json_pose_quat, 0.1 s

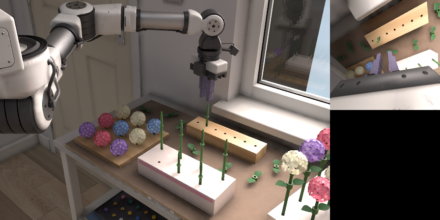R 798 93 934, -1 0 -100, 0 -100 0, 18. Base. Camera 120 -595 1408, 53 70 -48, 80 -60 0
{"arm": {"position": [0.798, 0.093, 0.934], "rotation": [0.001, -1.000, 0.001, 0.004], "gripper": 0.018}, "base": [0.000, 0.000, 0.000]}

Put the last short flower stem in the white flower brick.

{"arm": {"position": [0.823, 0.108, 0.913], "rotation": [0.003, -1.000, 0.001, 0.000]}}
